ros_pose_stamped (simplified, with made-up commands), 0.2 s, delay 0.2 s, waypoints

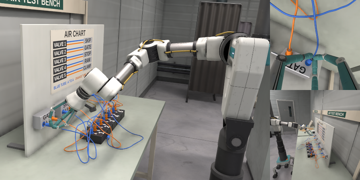R 732 19 142, 63 0 -78, 4 100 3, 1, tips 0 -13 199, 1 0 199, -7 4 198. Base. Camera 183 948 607, 21 -94 -26, -97 -23 7
pose: {position: {x: 0.7317, y: 0.0191, z: 0.1423}, orientation: {x: 0.023, y: 0.943, z: 0.007, w: 0.331}}
gripper: {position: 0.0013}
thumb: {thumb_x: 0.0000, thumb_y: -0.0126, thumb_z: 0.1990}
index: {index_x: 0.0005, index_y: 0.0002, index_z: 0.1992}
middle: {middle_x: -0.0073, middle_y: 0.0035, middle_z: 0.1982}
base: {forward: 0.0000, left: 0.0000, turn_left: 0.000}

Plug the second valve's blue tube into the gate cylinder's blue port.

pose: {position: {x: 0.7380, y: 0.0181, z: 0.1431}, orientation: {x: 0.028, y: 0.943, z: 0.008, w: 0.332}}
gripper: {position: 0.0006}
thumb: {thumb_x: 0.0000, thumb_y: -0.0072, thumb_z: 0.1976}
index: {index_x: -0.0074, index_y: -0.0045, index_z: 0.1957}
middle: {middle_x: -0.0013, middle_y: 0.0002, middle_z: 0.1960}
base: {forward: 0.0000, left: -0.0001, turn_left: 0.000}
